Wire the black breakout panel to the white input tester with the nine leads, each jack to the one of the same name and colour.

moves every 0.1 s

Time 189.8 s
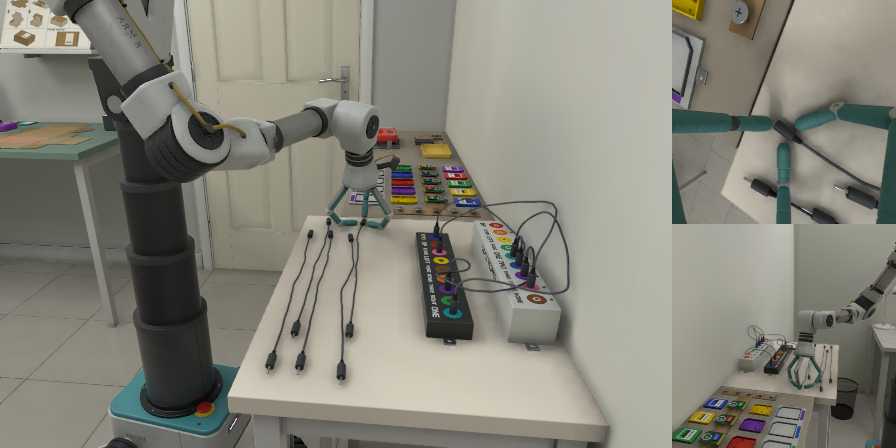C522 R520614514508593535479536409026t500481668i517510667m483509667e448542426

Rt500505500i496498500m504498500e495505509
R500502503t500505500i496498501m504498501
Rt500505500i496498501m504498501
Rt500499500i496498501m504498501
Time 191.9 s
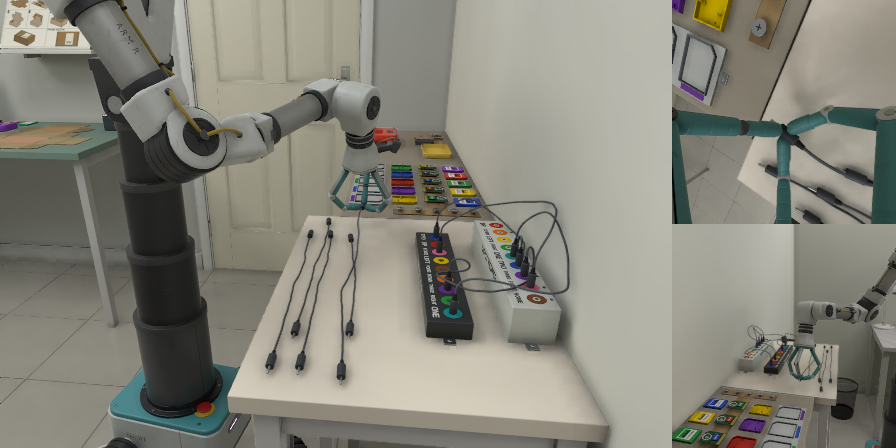C522 R520604515507594534481535408008t500491665i510505667m490505666e446544430

R501469499492484501500
R502466496491481501500
R504464491490478501500
R506466487489477501500
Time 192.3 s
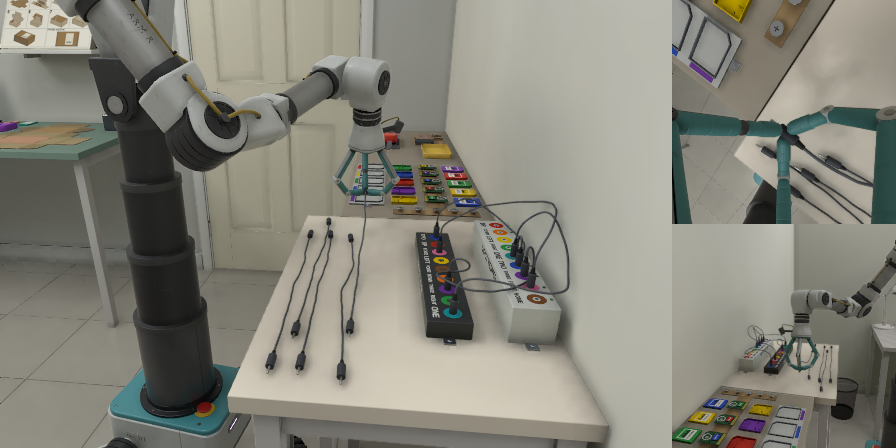C522 R521594513501597526500526403008t500491665i510505667m490505666e454539431

R509469482489477500500
R511473478489477499500e532473492
R513478475489477498500
R515481472489477498500
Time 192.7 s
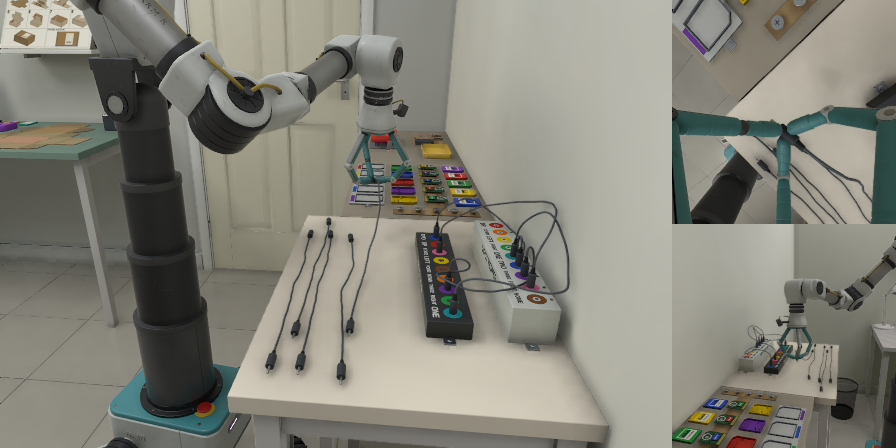C522 R524586505497599514524514404008t500491665i510505667m490505666e464531429

R515486470489477498500
R517488469490477497500
R518490470490477496500
R521490472490477495500
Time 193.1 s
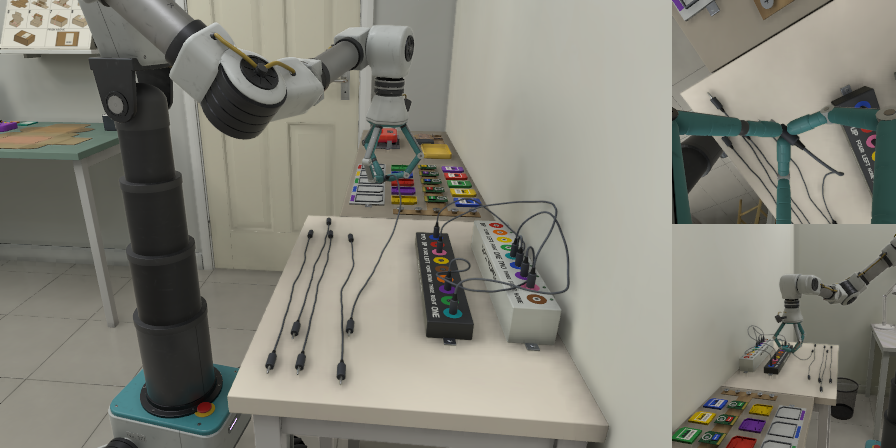C522 R529583495498600503547503412008t500491665i510505667m490505666e470524425

R524490479491476494500
R527491488491476494500
R527492503491477493500
R524494517492477493500
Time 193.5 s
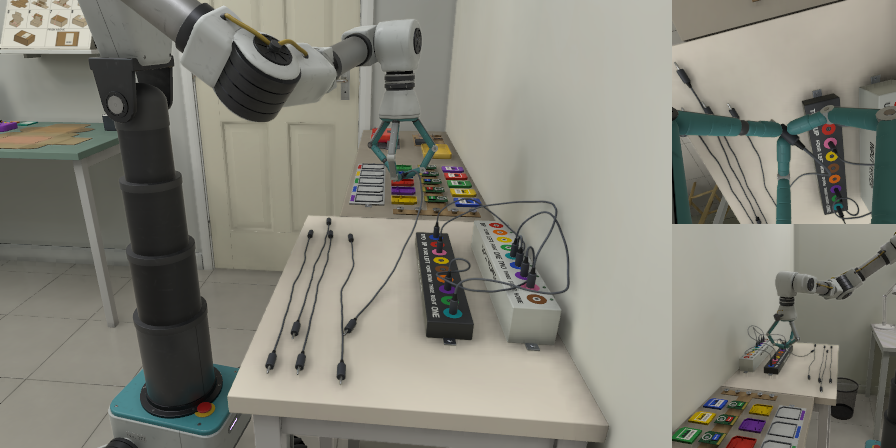C522 R538580490505600494567492427008t500491665i510505667m490505666e475518424

R518497526493479493500e516482521
R513498527494482493500
R508499520496487495500
R504499512
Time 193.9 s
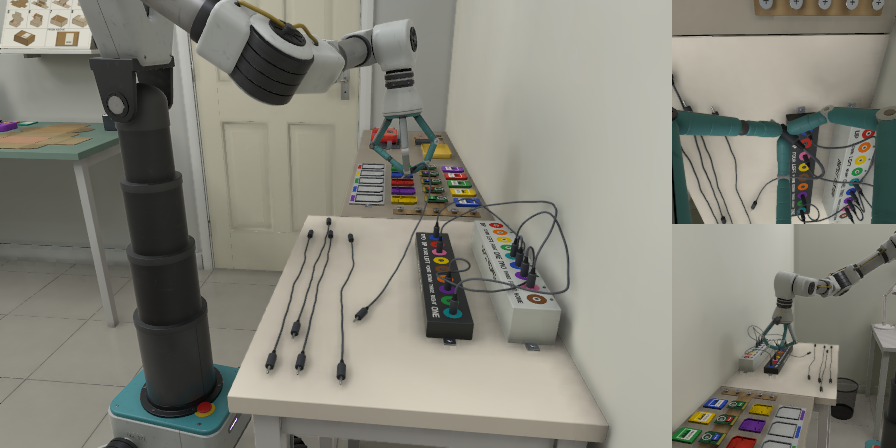C522 R543580497513599489579483441008t500491665i510505667m490505666e480513430

hold
hold
hold
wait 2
R499499499
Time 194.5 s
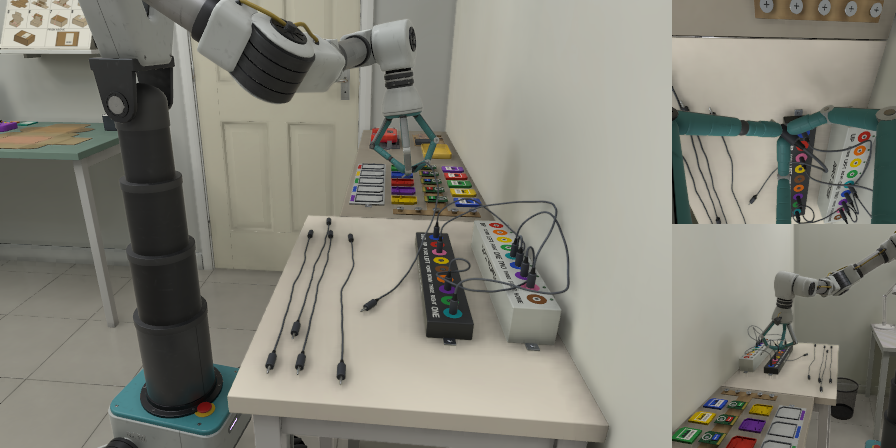C522 R543580498514598489580482443008t500491665i510505667m490505666e480513431

R500499489500499499500
R501499477499497498500
R503500461497494496500
R505500449496492494500
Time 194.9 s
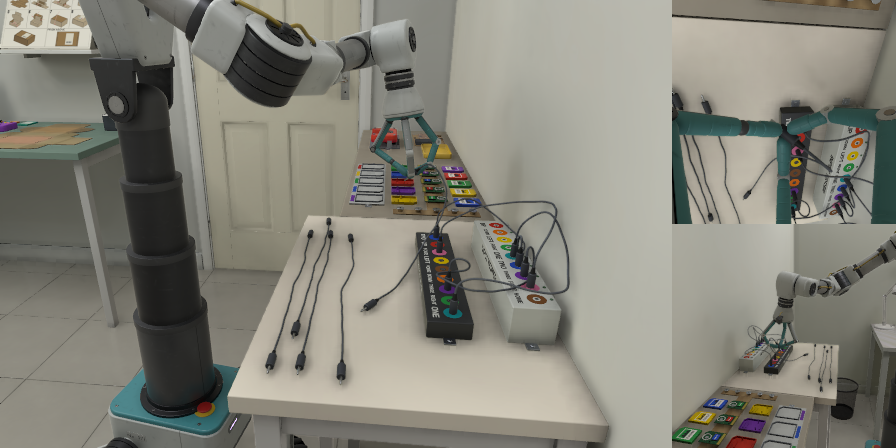C522 R544580490517598488581480446008t500491665i510505667m490505666e479513426

R506501439495490493500e489497444
R506501432495489492500e485495438
R506501429495488492500e481493435
R506501427496488491500e477493434
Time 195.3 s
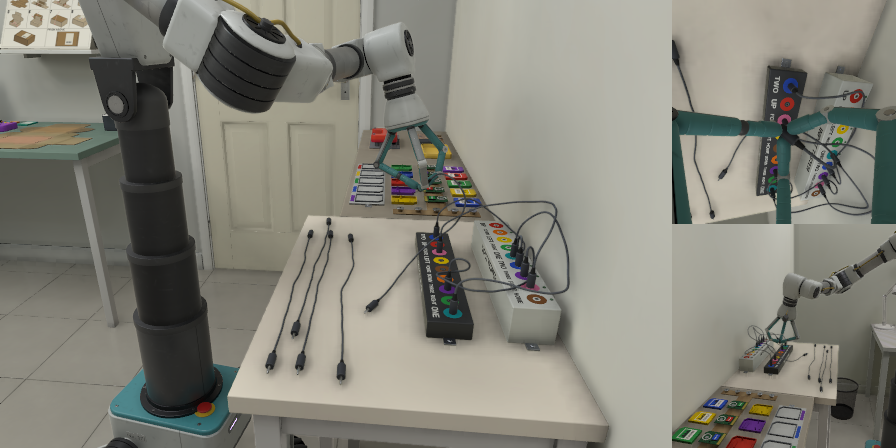C522 R547580469527595486585470457008t500491665i510505667m490505666e475512408

R506502427496488491500e473492435
R507501427496488491500e470491437
R507502427496487491500e467489440
R507502427496487491500e463488442
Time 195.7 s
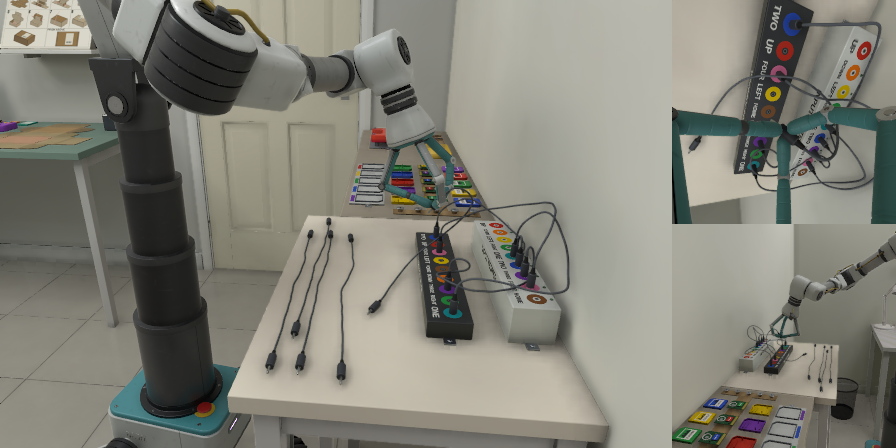C522 R550581446537592487587460470008t500491665i510505667m490505666e466510388

R507504427497487490500e461487445
R507509428497488490500e458488449
R506517432498488490500
R505525438498488490500
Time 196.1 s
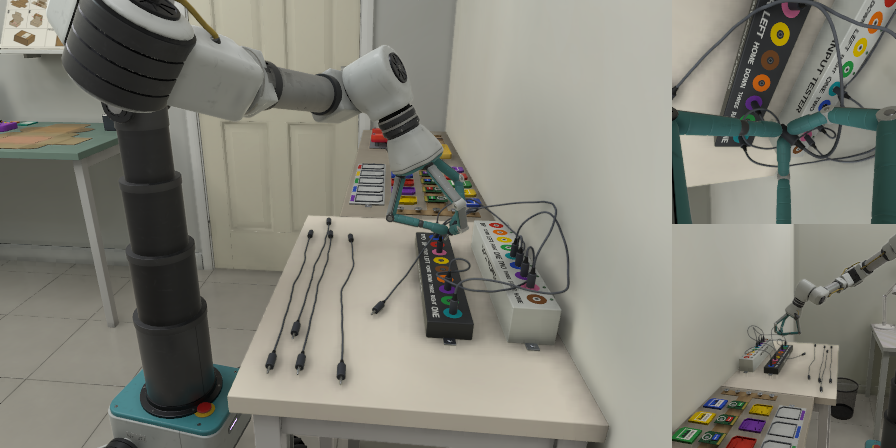C522 R553584424548587490585451482008t500491665i510505667m490505666e454506372

R504533451498489491500
R503538465498491493500
R501537481499494495500
R500532491
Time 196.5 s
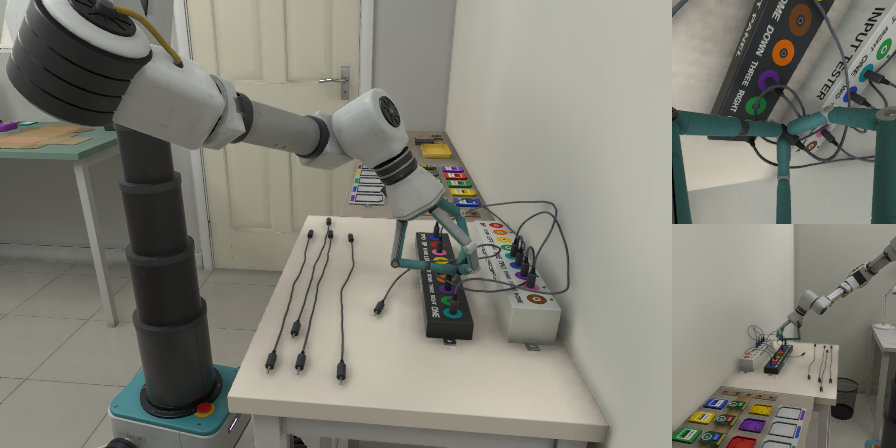C522 R555595413555583494583445491008t500491665i510505667m490505666e445508367

R499521497
hold
hold
hold
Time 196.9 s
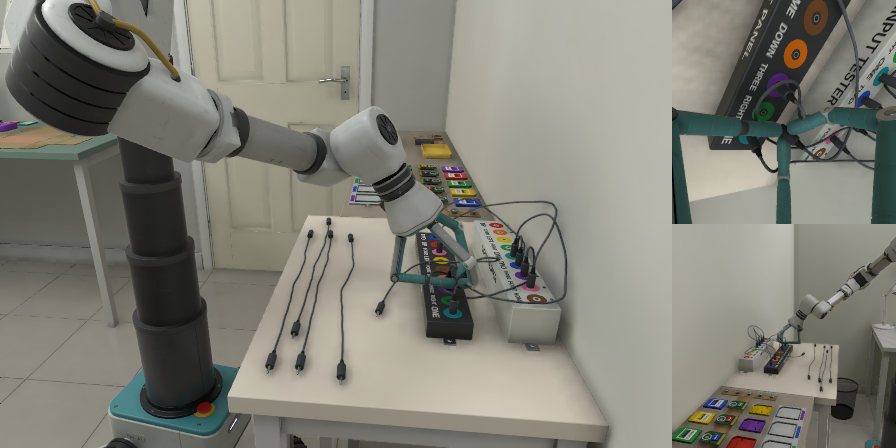C522 R555599413556583494582444491008t500491665i510505667m490505666e444511368

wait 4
R500498502
Re502496498
hold
hold
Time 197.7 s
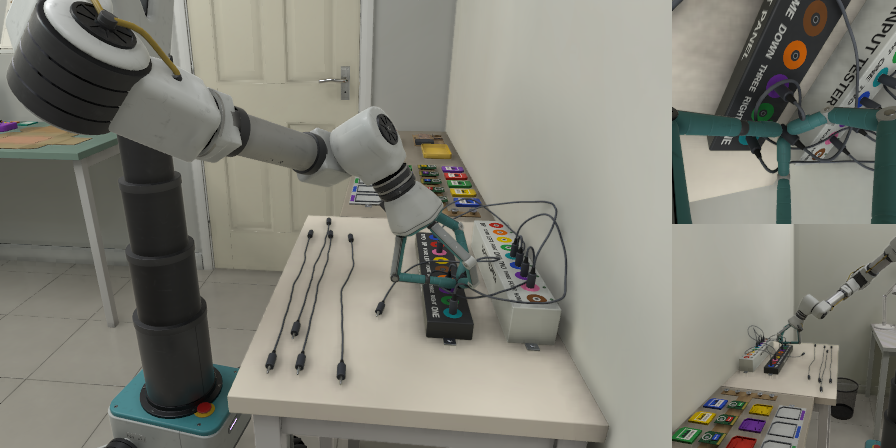C522 R555599413556583494582444491008t500491665i510505667m490505666e444510368

hold
hold
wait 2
R499501501499500499500
R498504500499499498500
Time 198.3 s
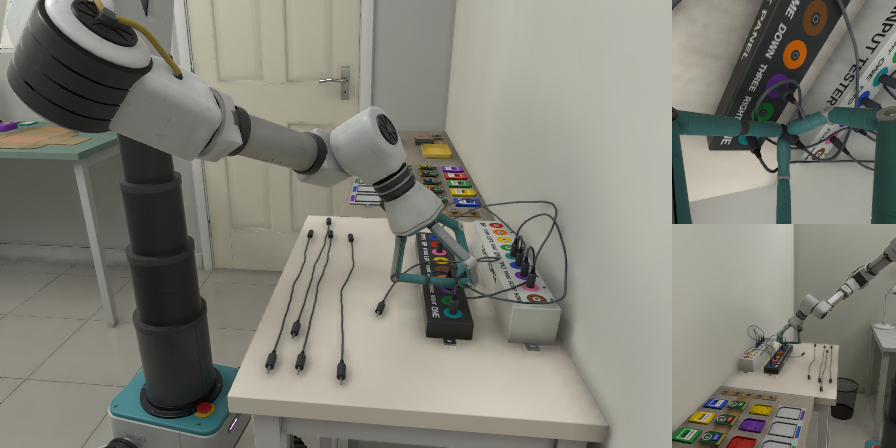C522 R555599413556583494582444491008t500491665i510505667m490505666e444510368

R497506501
R496507501500499498500
R496506501
R496506501
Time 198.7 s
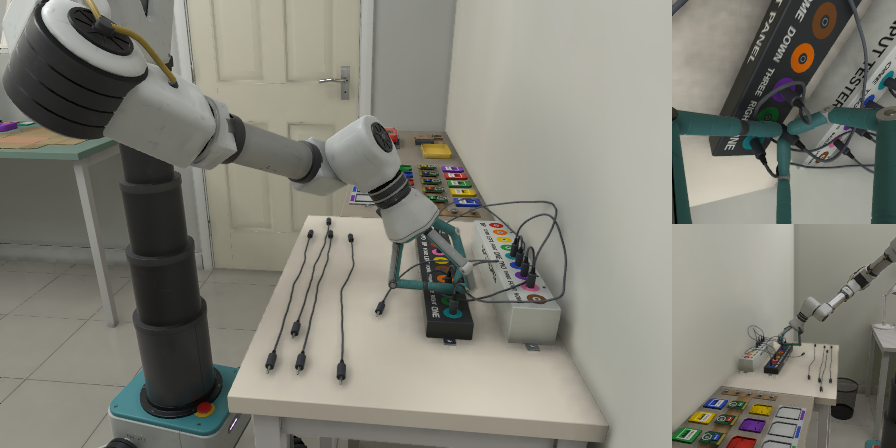C522 R554602413558582494581442492008t500491665i510505667m490505666e443512368

R497505501
R497504501
hold
hold
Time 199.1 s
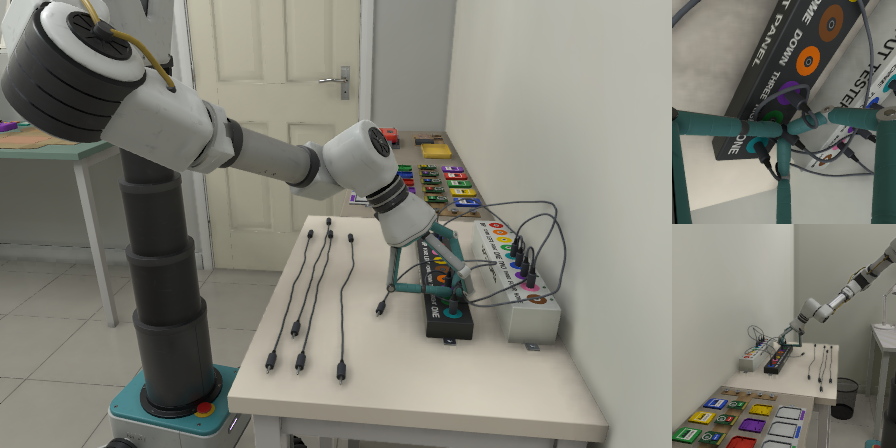C522 R554603413558581494581442492008t500491665i510505666m490505666e442513368

R499500501
hold
hold
hold
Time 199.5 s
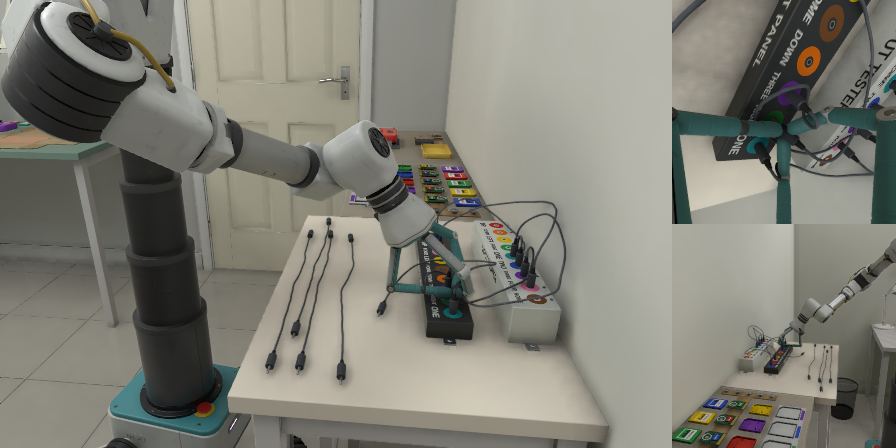C522 R554603413558581494581442492008t500491665i510505666m490505666e442513368

R499500501
R498501501
R496501501
R494500501500500501500
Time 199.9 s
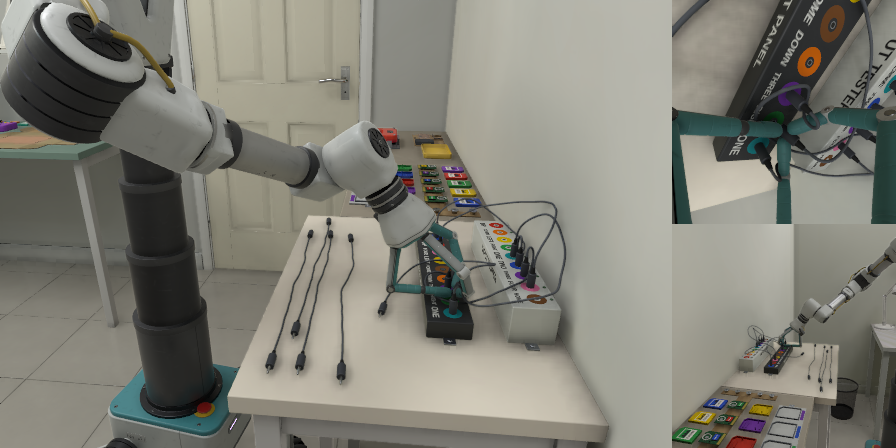C522 R554603413558581494581442492008t500491665i510506666m490506666e442513368

R493499501500501507500
R493498502501501513500
R495498502502500519500t500506498i489493494m511494494
R497498502502500522500m511494494
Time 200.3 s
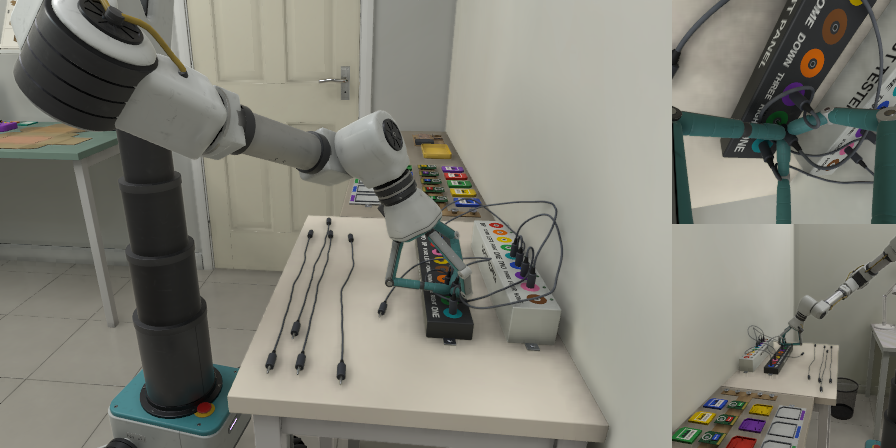C522 R552603413547588495588453491006t500495663i510506667m490505667e446510368

R497498502502500523500m512494494
R497498502502500523500i488493493e535478512
R496499502502500517500t500504498
R496501502
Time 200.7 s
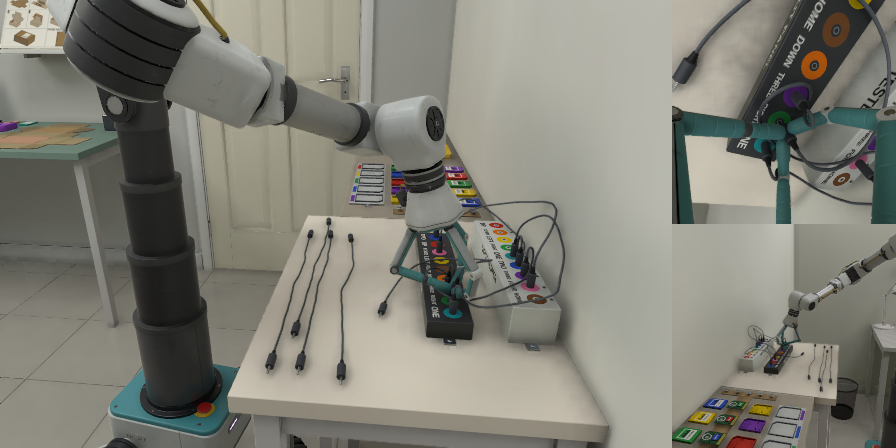C522 R551604413527596497596473490005t500495663i510505667m490505667e456504371

R495503502m513493493
R496504501
R497505501
R498506501m513494493
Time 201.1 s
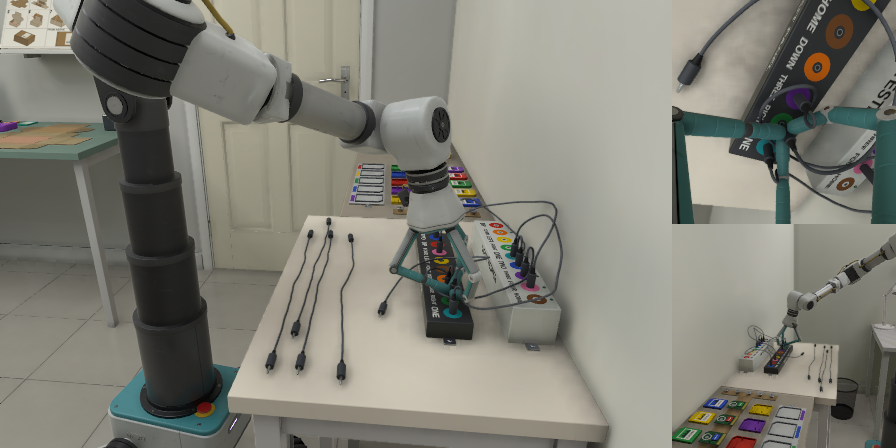C522 R550604413525597498596475490005t500495663i510505667m490504667e457503372

hold
hold
hold
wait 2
R497503501
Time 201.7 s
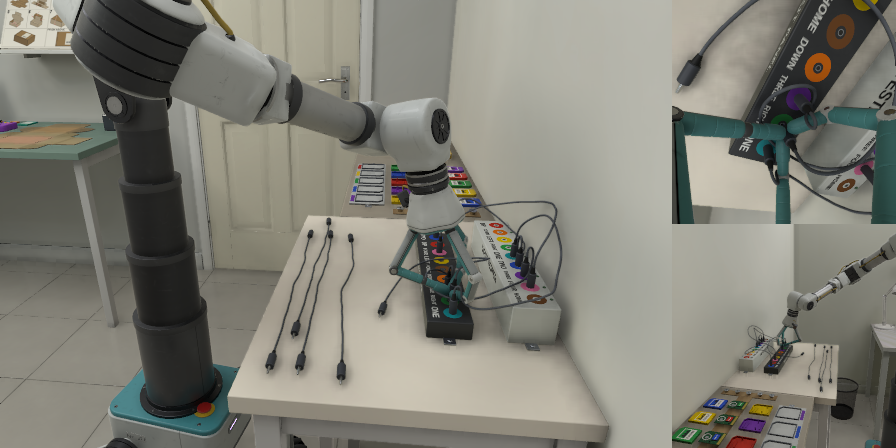C522 R550605413525597498596475490005t500496663i510505667m490505667e457503372

hold
R496504501
R496505502
R495506502
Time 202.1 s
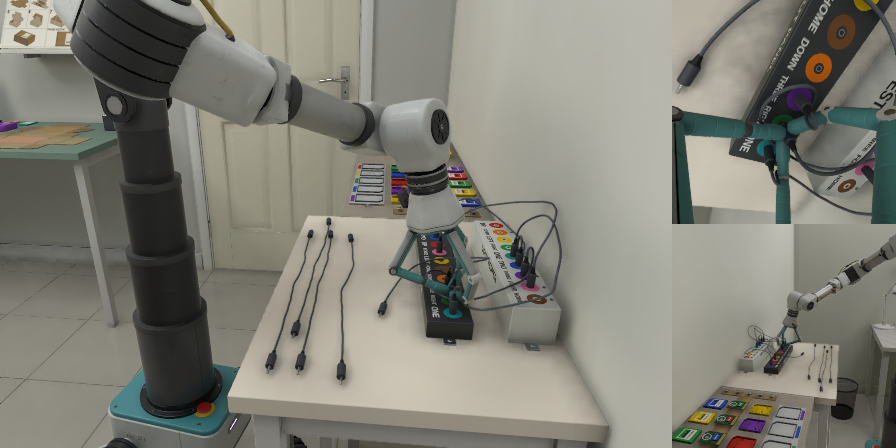C522 R550605413525597498596475490005t500496663i510505667m490505667e457503372

R496506502
R496506501
R496506501
hold
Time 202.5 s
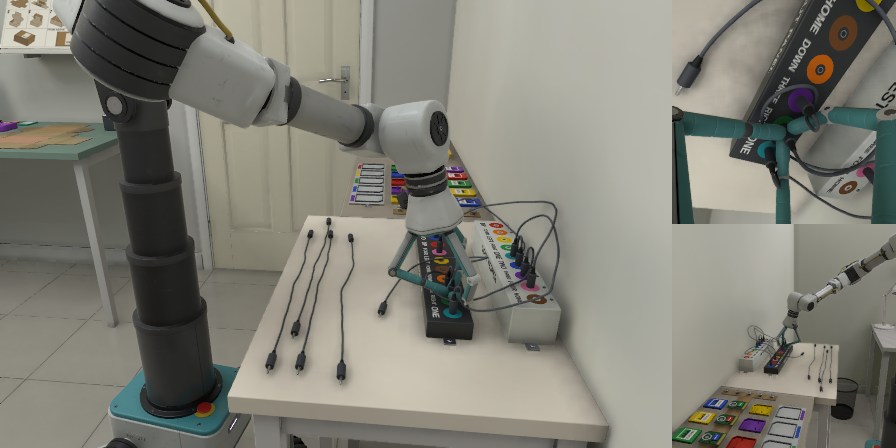C522 R550606413525597498596475490005t500496663i510505667m490505667e457504372

hold
hold
hold
hold
hold
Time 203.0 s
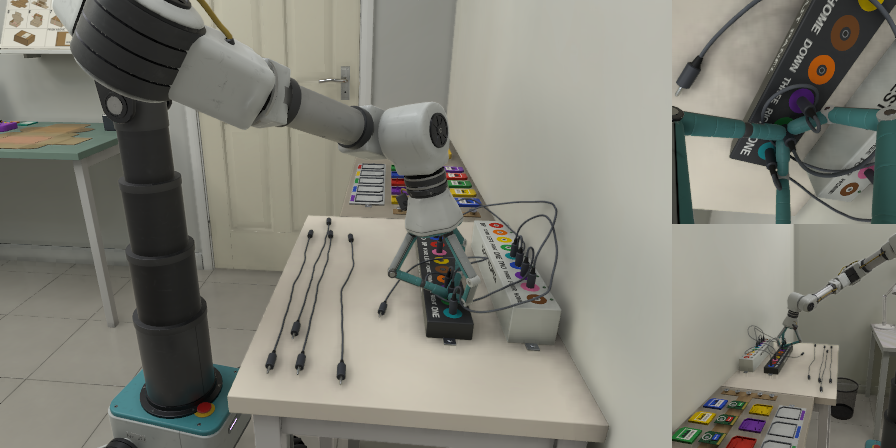C522 R550606413525597498596475490005t500496663i510505667m490505667e457504373

R499501501500500504500
R501498501500500506500t500501500i490495495m510495495
R501496501500499506500t500495502i496498498m504499498
R501495501t500491504i502502500m498503500
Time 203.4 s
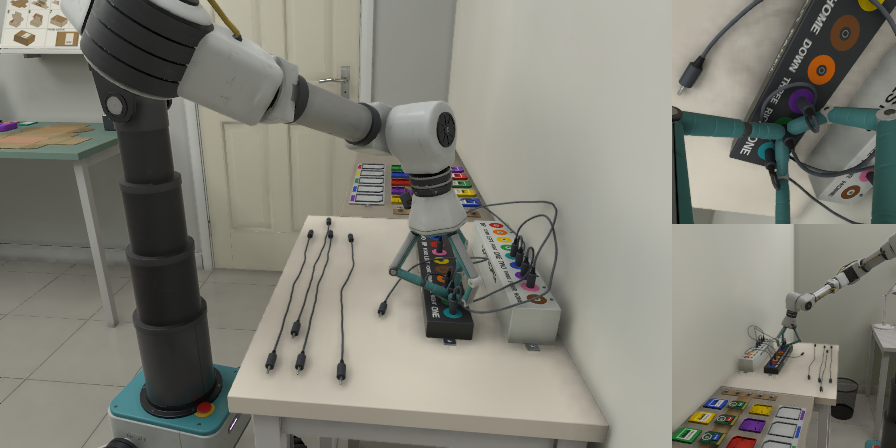C522 R550606413521598498597479490006t500494664i510505667m489504667e459503374

R500491501t500491504i503503501m497504500
R500487501t500494502i504504501m497505501
R500483501
R500483501m499500500
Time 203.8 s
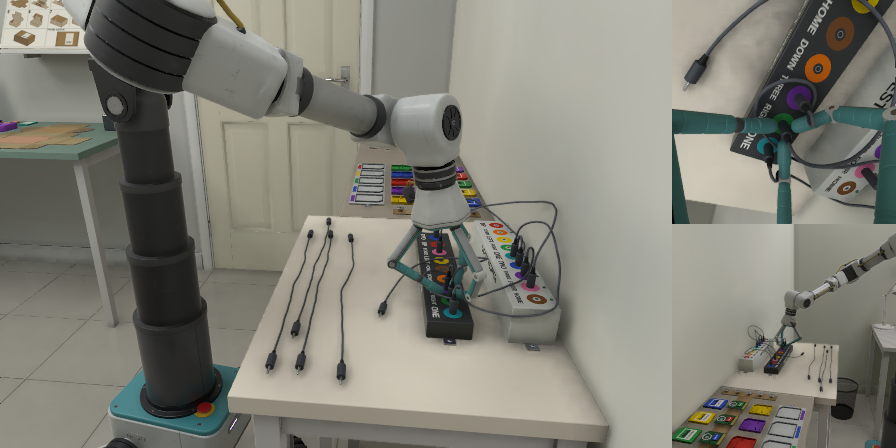C522 R550603413519598498598480490019t500485667i514509668m487509668e459502373

R500487501m500499500
hold
hold
Ri500499500
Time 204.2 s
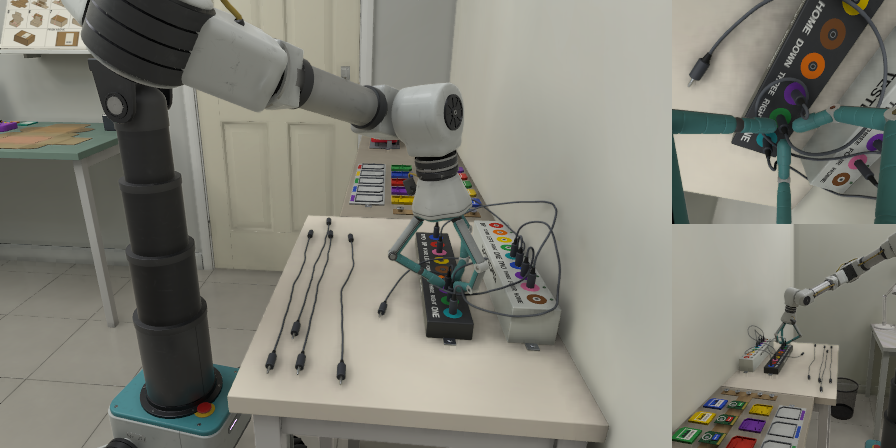C522 R550600413519598498598481490019t500484667i514509668m487508667e459501373

R499498501
hold
Rt500503500i498498500m502499500
Rt500505500i496497500m504497500
Rt500505500i495497500m504497500
Rt500505500i495498500m504498500
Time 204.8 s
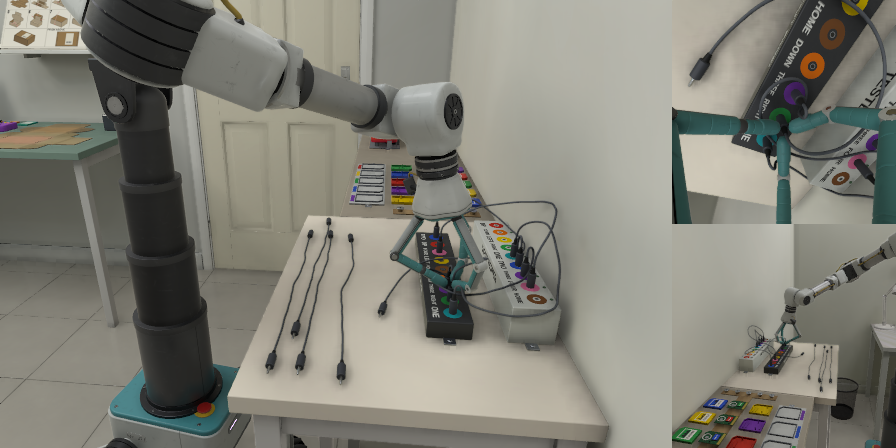C522 R550600413519598498598481491010t500489667i511506668m490505667e459501373

Rt500505500i495497500m505498500
Rt500505500i495497500m504498500
Rt500505500i495497500m501500500
Rt500501499i497499498m502499499
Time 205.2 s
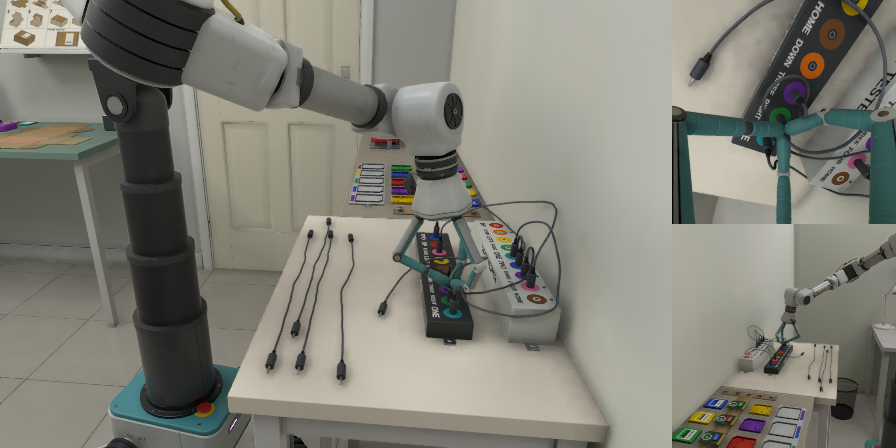C522 R550600413519598498598480491001t500494668i507504669m493504668e459500373

Rt500505497i493496495m508496496
Rt500507495i491494493m510494494
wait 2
R499500501
R498501501t500507496i490494494m510495495
R497503501m510494494
R497505501t500508495i489494493m511494494
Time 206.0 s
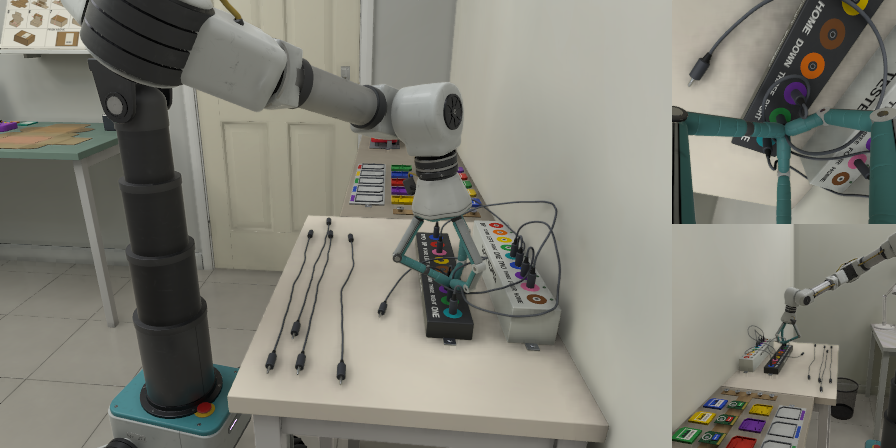C522 R550600413520598498598480491000t500495667i507504668m493504667e459501373

R497507501i488493493m512493493
R497509501t500509494i487493492
R497510501t500509495m513493493
R497511501
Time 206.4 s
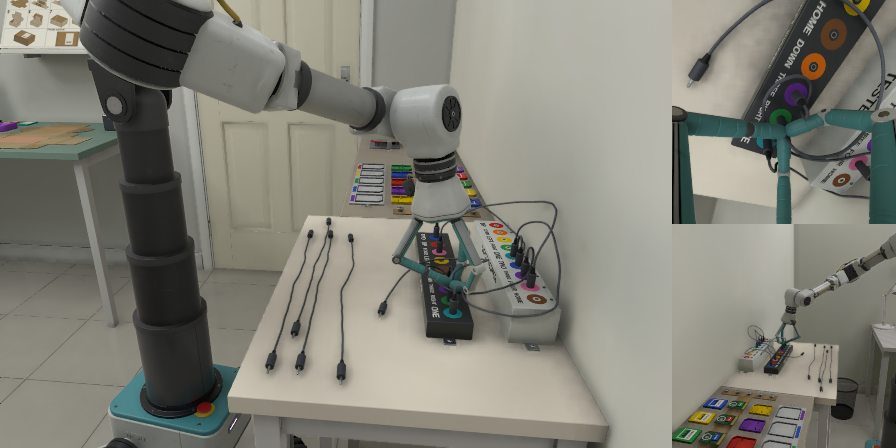C522 R550601413520598498597480491000t500496665i506505667m493504667e459501373

R497511501
R497511501
R497511501
hold
hold
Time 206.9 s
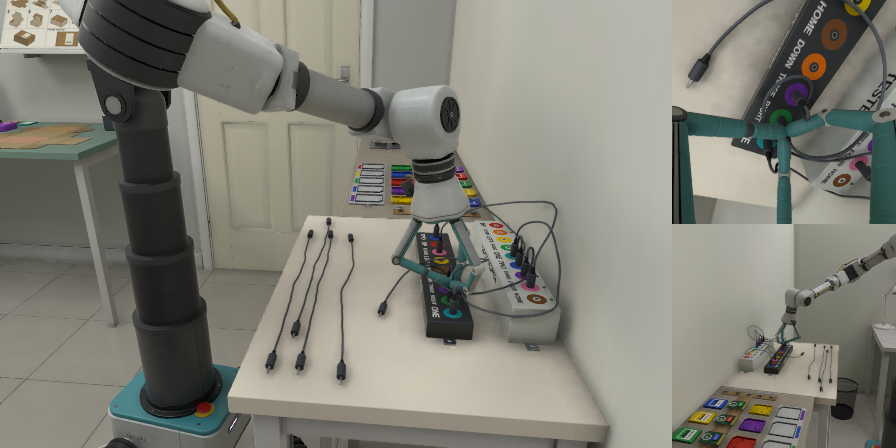C522 R550601413521598498597479491001t500497665i507505666m493505666e459501373

R497508501t500505498i490493495m510494495
R497505501t500492500i502500498m499500498
R497502501t500479503i515507501m486508501
R497499501t500475503i519510502m481510502
R498494502t500483502i519510503m483509503e500494497
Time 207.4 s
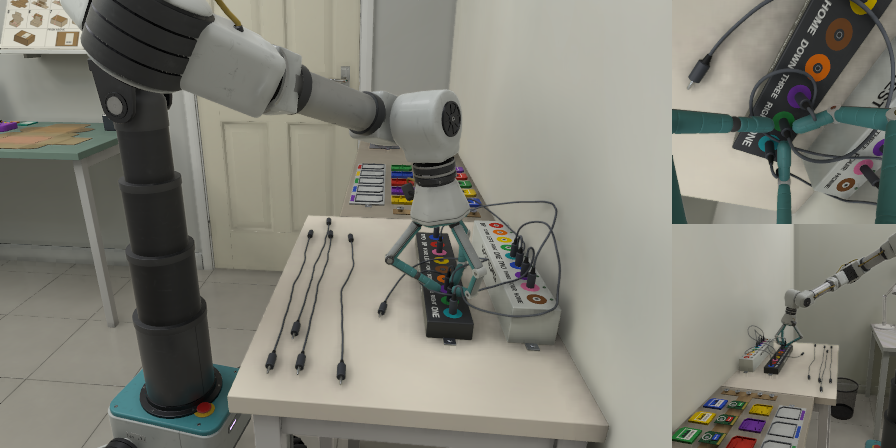C522 R549603413519598498598481490031t500477667i518511667m481511667e459502373

R498492502i513507501m493504501
R499493502i508504500
R500492501
R500487501i502500500
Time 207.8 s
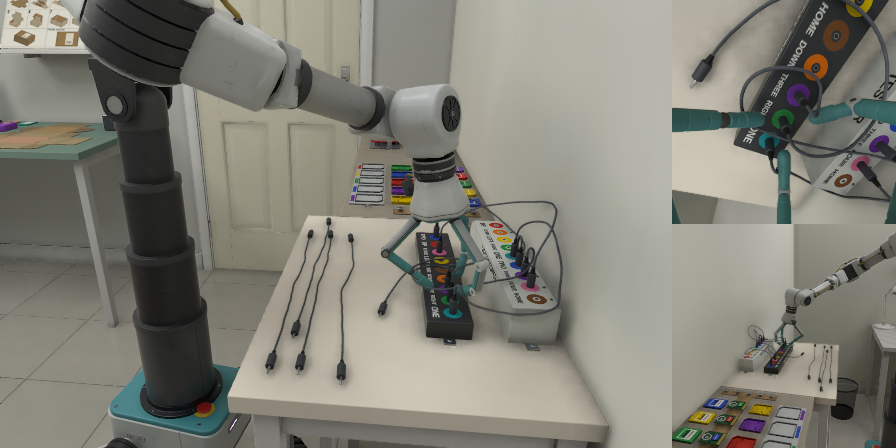C522 R549601413519598498598481491050t500470668i531518668m474515668e459500372

R499479501i500499500
R497468502i499498500
R494458503i498497500
R486453504500498501500i496498500
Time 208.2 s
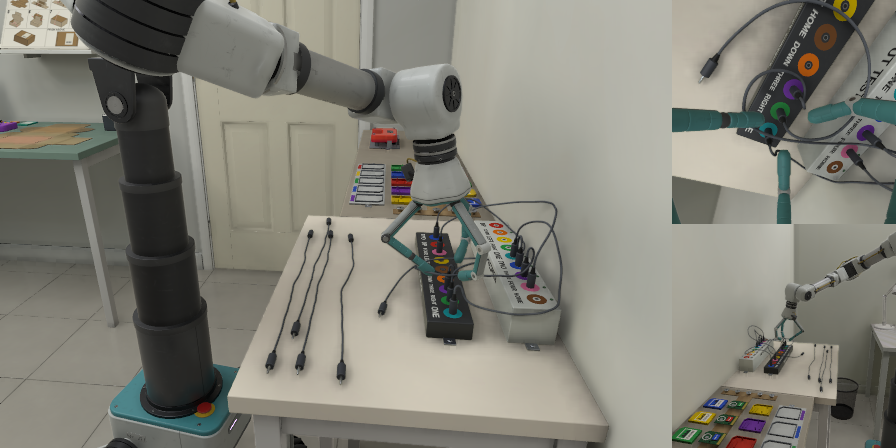C522 R549593414520598498598480490049t500470668i530516668m474515668e459497370

R479453505500494503500i496498500
R475464505500488505500
R475477505500482507500e496481488
R476490505499479509500
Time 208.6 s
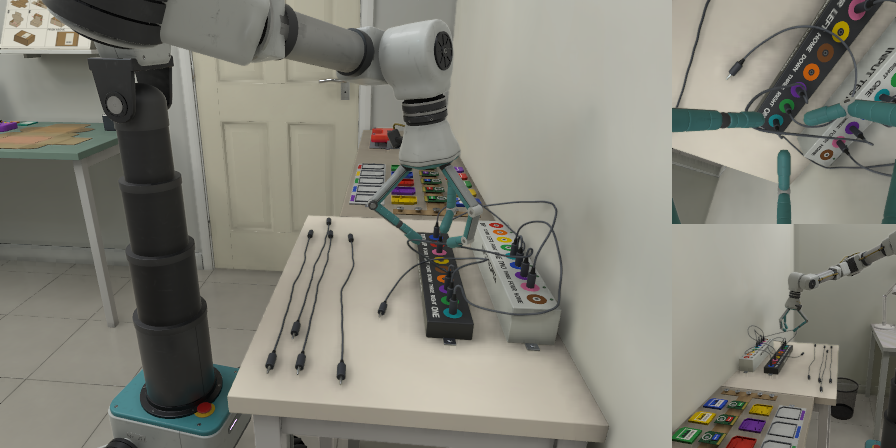C522 R542581415516599500599484500047t500471668i526515668m474515668e456491365

R477497505499477509500
R477501505498476510500
R478504504498476509500
R479506503497476509500t500497501
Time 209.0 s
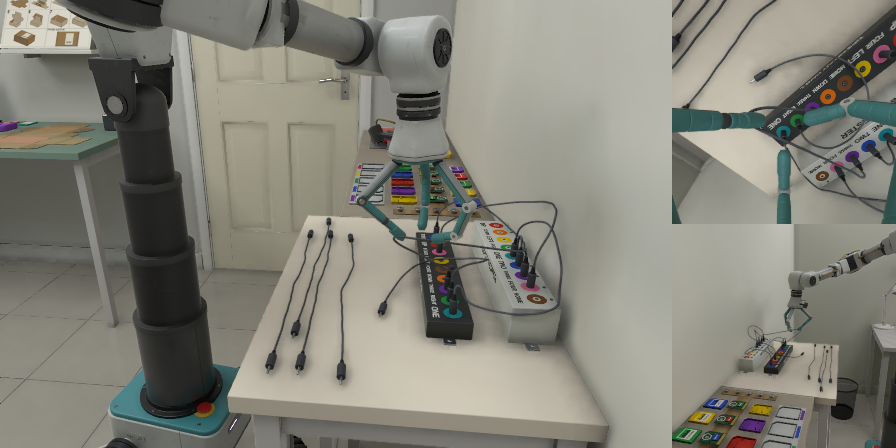C522 R535581416506600501597494525046t500472667i526515668m474515668e457488364

R480508503497476509500
R481510504496476509500
R481512504496476509500t500496501
R482514503495476508500t500494501
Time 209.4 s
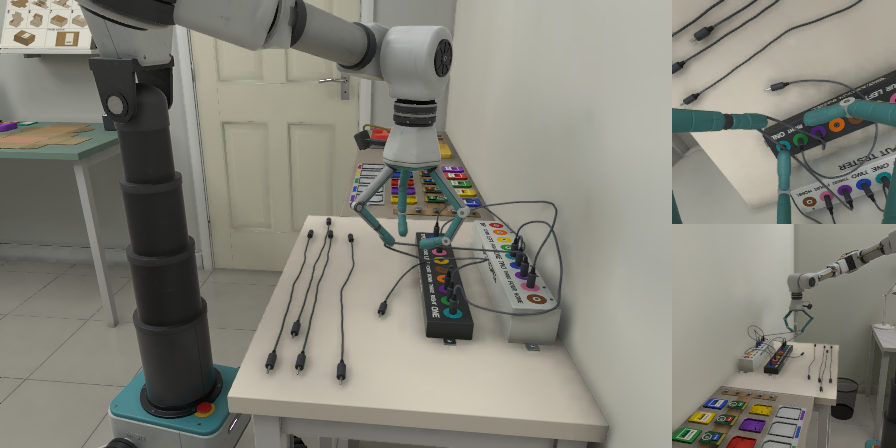C522 R529584417497600498587503549045t500474666i526515668m473516668e459488366

R483515502495477508500t500492502
R483517502494477507500t500491502e511501510
R483518501493477507500t500489503m503498499
R484519501493477506500t500488504m505498499
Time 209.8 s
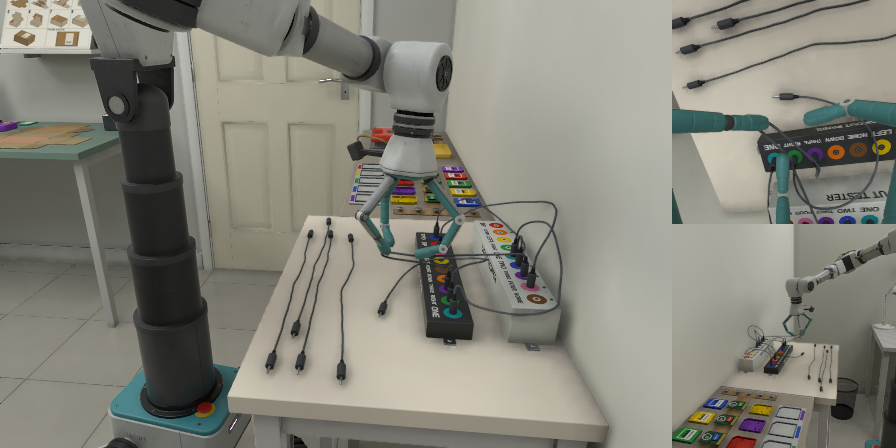C522 R526589417491599491571513569046t500476665i526515668m469516668e463488370

R484521500493477506500t500487504m507498499
R485522501493477506500t500485504m510499499
R485523500492476505500t500485504m512500499
R485524500491476505500t500484505m514501499
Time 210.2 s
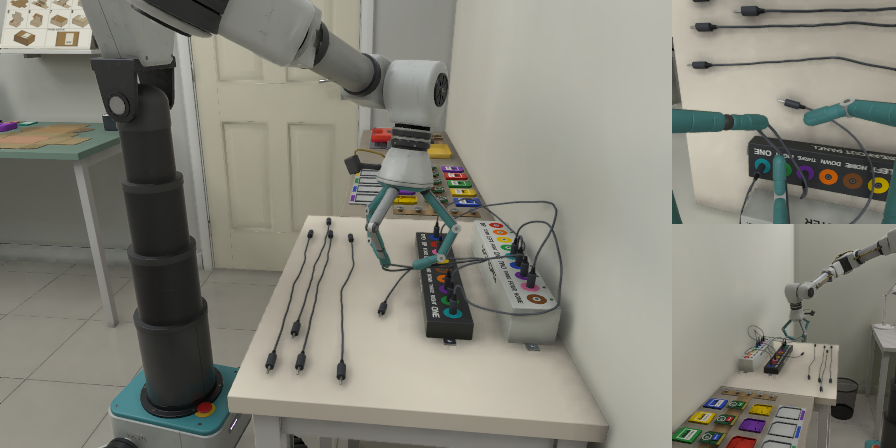C522 R525594416489598481551522583048t500475666i526515668m466513668e467490374

R485525500491476504500t500483505m516502499
R493523501491476502500t500497500m506500499
R500522502492477502500t500503497m496500500
R502524502493481502500t500504497m494500501
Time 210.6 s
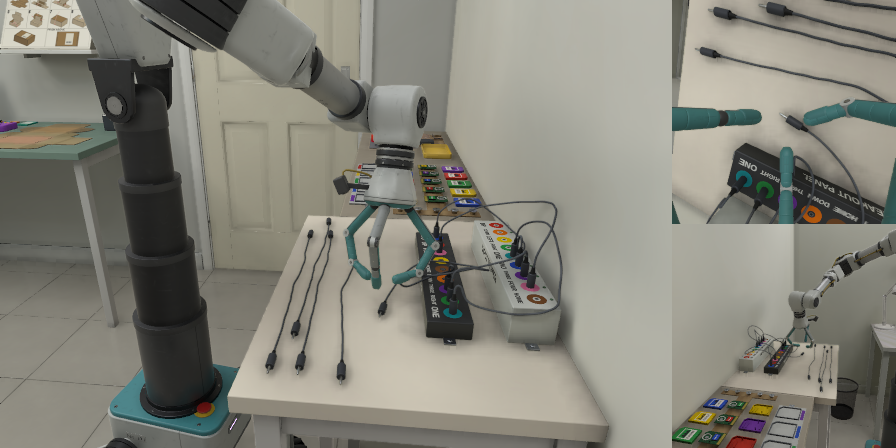C522 R521602415491595470527532591046t500468669i526515668m478515667e470493379

R501524502495486501500
R500518502
Rt500501500
hold
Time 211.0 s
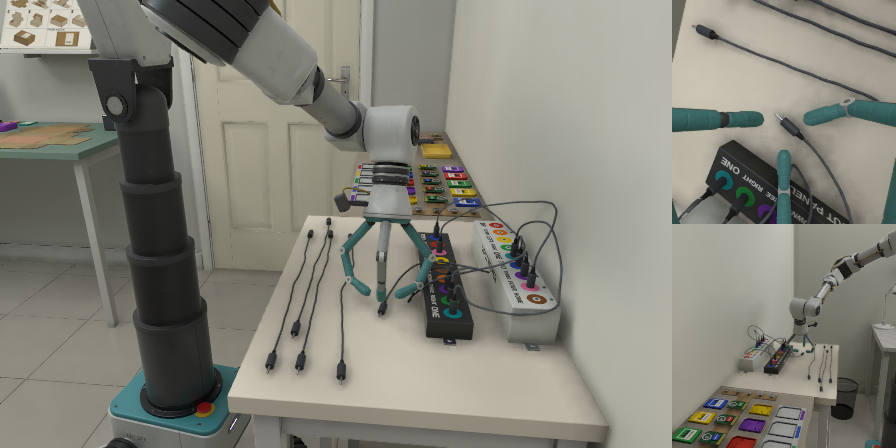C522 R522608415494593465516536592047t500470668i526515668m475515668e471496383

R499501501
hold
hold
R500506501499499500500t500503500i498499500m502499500
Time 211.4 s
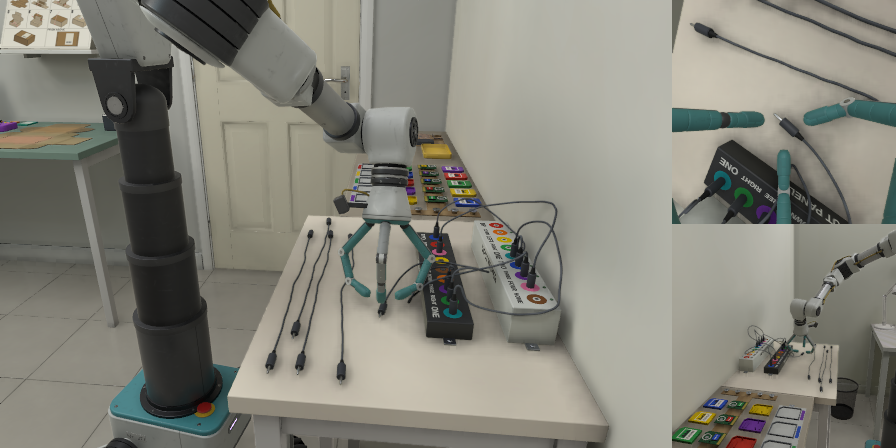C522 R522609415494593465516536592046t500470668i526515668m475515667e471496382

R500512501t500505500i496498500m504498500e503504507
R500516501t500505500i495498500m504498500
R500515501t500505500i495498500m504498500
R500510500t500505500i495498500m504498501
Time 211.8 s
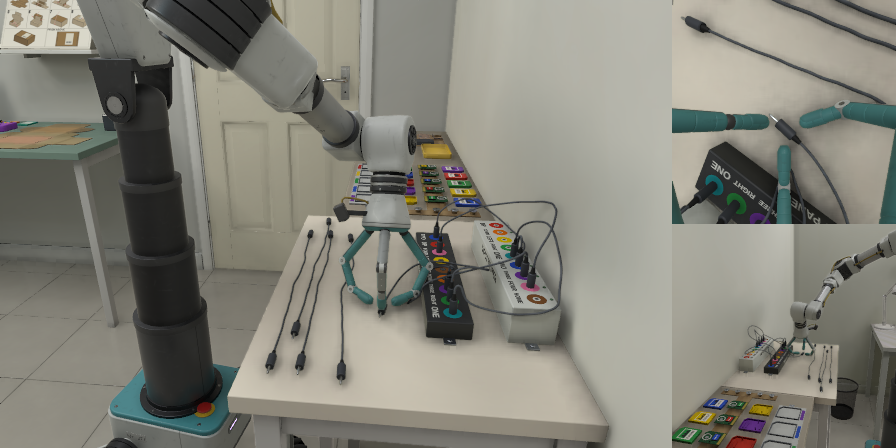C522 R522612415495593464515536592034t500476668i521512668m481511667e471498384

R500507499500500501500t500505500i496497500m503498501
Rt500505500i496497500m503498501
Rt500505500i496498500m503497500
R500502498t500505500i496498501m504497501
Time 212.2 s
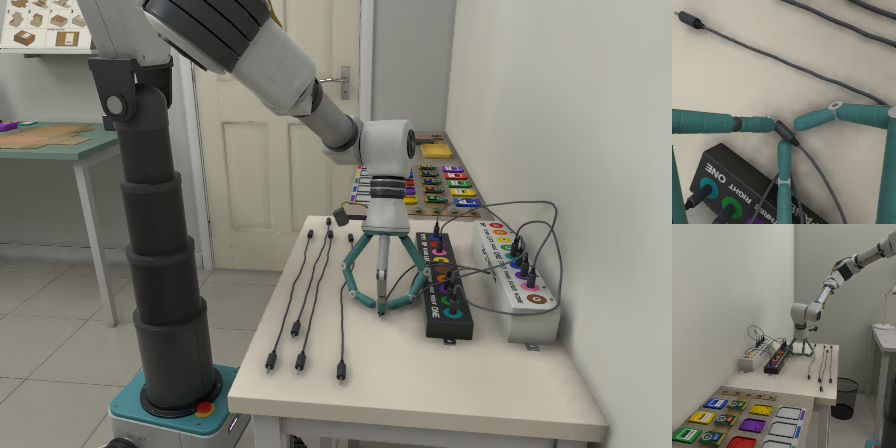C522 R522614415496593465514536592021t500483667i516508667m486508667e471498384

Rt500499500i496499501
Rt500499500i496499501m504498501
Ri496498500m499500500
Ri496498500
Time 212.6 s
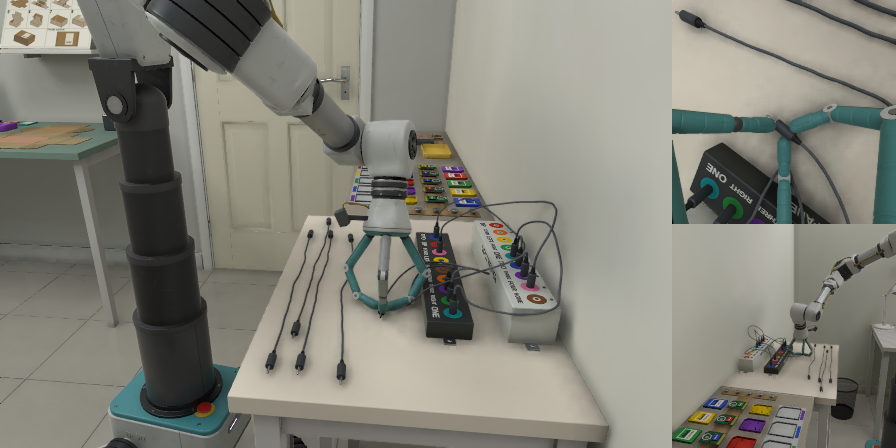C522 R523614415495593465514536592016t500483668i512506667m489506667e471498385

R498501499i500501500m500499500
R499497499t500504498i497499498m505497498
R499494499t500508496i493496496m509495496
R499488500t500510495i489494494m512493494
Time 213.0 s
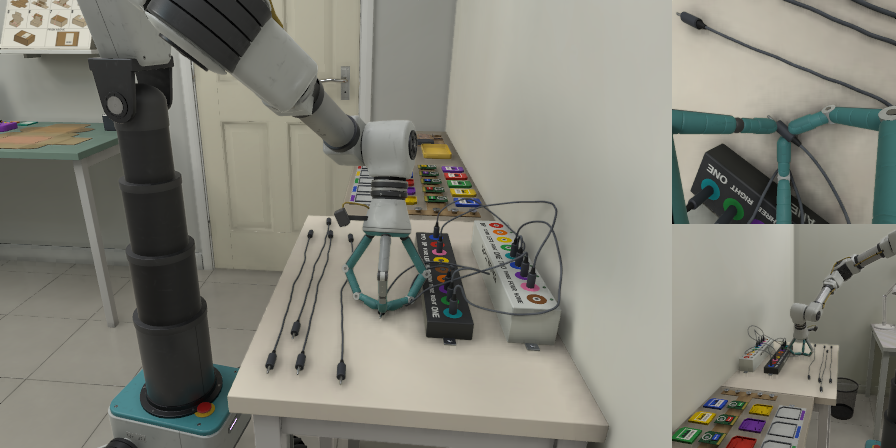C522 R522613415495593464514536592011t500486666i511505666m490505666e471498384

R499482501t500505498i492496497m508496497
R499477501t500503500m508497497
R499474501t500502500i491497496
R500479501m509497496
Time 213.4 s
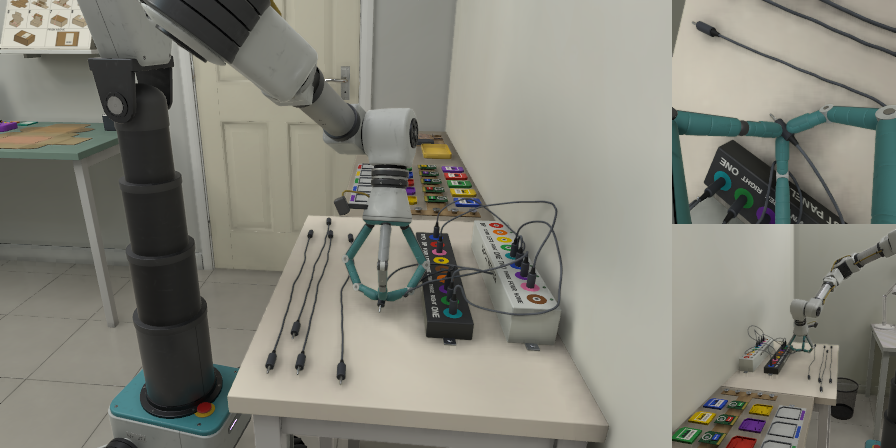C522 R522608414494593464515536592007t500491664i510504667m491503667e471495382

Rt500502499
R499494501i490496495
hold
Rt500502500
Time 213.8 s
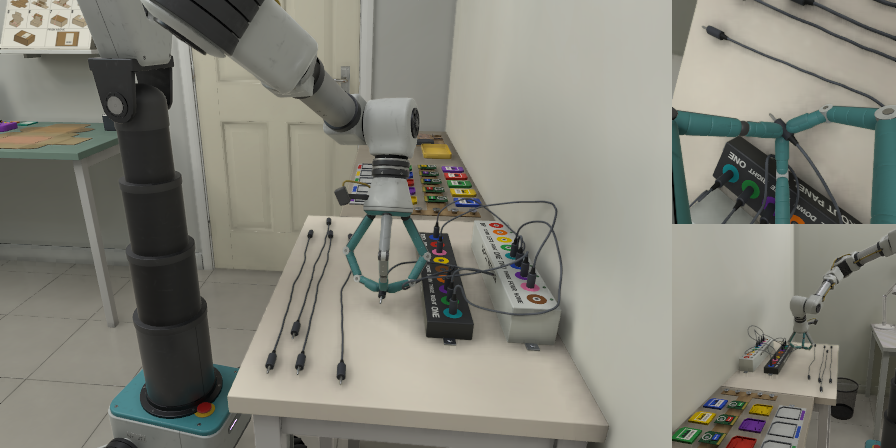C522 R522605415494593464514536592006t500492663i510504668m491503667e471494381

Rm510497495
R499497501
R499487501501503500500t500502500
R499474501503506499500
